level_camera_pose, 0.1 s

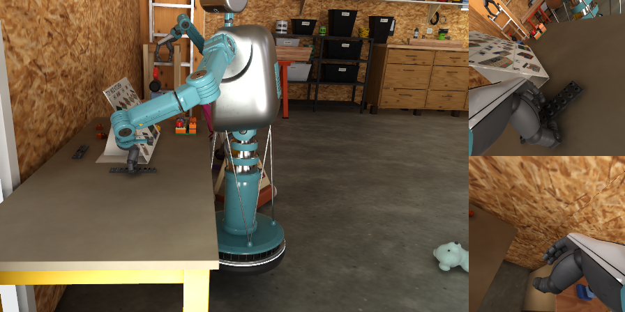R -367 187 2207, 0 100 0, -97 0 25, 40, tips 15 19 124, 21 74 125, 4 74 125. L -330 503 1326, 0 100 0, 11 0 -99, 26, tips 16 -18 106, 17 -75 107, 6 -44 75. Base. Camera 1223, 1 31 95, 100 -5 0
R408547802500600500403500525040t500500500i500500500m500500500 L418626581500600500511500401026t500500500i500500500m500500500 B500500500

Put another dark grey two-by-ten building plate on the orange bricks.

Rt500499500 L418627581500600499511500401027t501500500
